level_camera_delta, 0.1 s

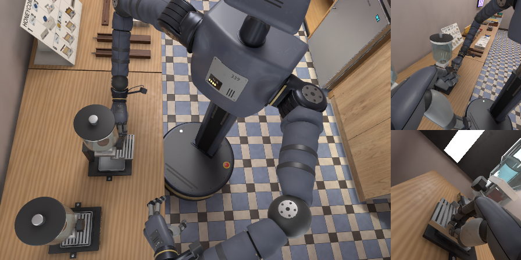R -153 1162 474, 0 89 -46, 7 -46 -89, 0, tips 15 41 123, 23 53 125, 6 52 125, -10 43 56, -22 42 51. L 54 838 99, 39 76 52, 74 8 -67, 76, tips 15 -1 124, 23 -92 125, 7 -92 126, -10 -40 65, -21 -39 59. Base. Camera 2020, 13 91 40, 99 -15 0

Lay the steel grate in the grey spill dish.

R496506487500497500500t506542473i495477487m498474481r500500500l500500500 L500500500t500500500i500500500m500500500r500500500l500500500 B500500500
